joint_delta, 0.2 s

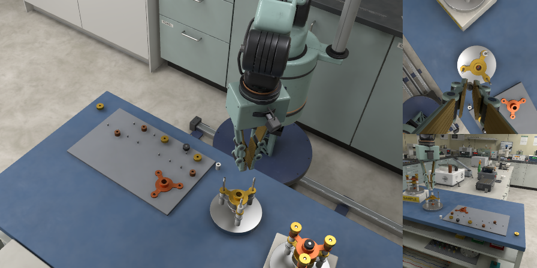R joints -4 28 95 -1 56 -32, 794 53 1044, 0 -1 -100, 59 -80 1, 13. Torso joints 27. Base. Camera 1555 172 1939, -65 -21 -73, -34 94 4

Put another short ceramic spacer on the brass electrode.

R482509490509500512487 B500500500
